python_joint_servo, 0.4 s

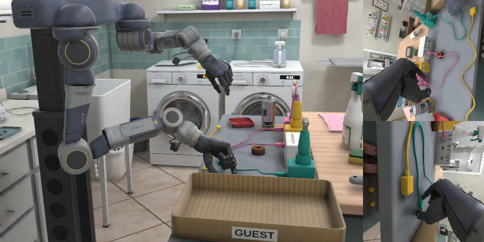R joints -23 -3 -10 102 -39 -56 -13, 470 -102 13, 46 -56 -69, 78 63 0, 19, tips 15 23 124, 15 70 125, 6 43 75, -10 40 66, -22 39 60. L joints 88 81 -88 133 59 -62 1, 402 269 194, 27 32 -91, -77 64 0, 16, tips 15 -25 124, 15 -69 126, 6 -43 74, -10 -41 66, -21 -39 59. Torso joints 636. Base. Camera 642 -1280 517, -24 93 -27, 97 24 -2
right.servo_j([-0.409, -0.053, -0.179, 1.785, -0.686, -0.978, -0.220])
right.gripper.move(0.019)
right.move_thumb(0.015, 0.023, 0.124)
right.move_index(0.015, 0.070, 0.125)
right.move_middle(0.006, 0.043, 0.075)
right.move_ring(-0.010, 0.040, 0.066)
right.move_little(-0.022, 0.039, 0.060)
left.servo_j([1.544, 1.415, -1.542, 2.326, 1.030, -1.076, 0.017])
left.gripper.move(0.016)
left.move_thumb(0.015, -0.025, 0.124)
left.move_index(0.015, -0.069, 0.126)
left.move_middle(0.006, -0.043, 0.074)
left.move_ring(-0.010, -0.041, 0.066)
left.move_little(-0.021, -0.039, 0.059)
torso.move(0.636)
base.move(0.000, 0.000, 0.000)

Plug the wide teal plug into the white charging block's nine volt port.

right.servo_j([-0.409, -0.053, -0.178, 1.784, -0.684, -0.978, -0.221])
right.gripper.move(0.009)
right.move_thumb(0.015, 0.030, 0.124)
right.move_index(0.015, 0.063, 0.125)
right.move_ring(-0.010, 0.040, 0.065)
right.move_little(-0.021, 0.039, 0.060)
left.servo_j([1.543, 1.415, -1.542, 2.325, 1.030, -1.076, 0.017])
left.gripper.move(0.015)
left.move_thumb(0.015, -0.026, 0.124)
left.move_index(0.015, -0.069, 0.125)
left.move_middle(0.006, -0.044, 0.074)
